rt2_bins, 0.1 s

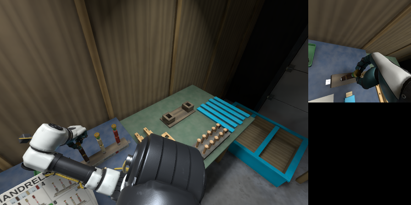R 425 -377 1002, 0 1 -100, 27 -96 0, 14, tips 8 32 123, 24 61 125, 6 60 125, -10 41 57, -21 41 52. Base. Head -79 40. Camera 8 -88 1559, 15 -75 -64, -98 -20 0

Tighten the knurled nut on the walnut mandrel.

0 128 128 128 128 128 128 254 129 128 129 128 127 128 128 128 128 128 128 128 128 128 127 128 128 128 128 128
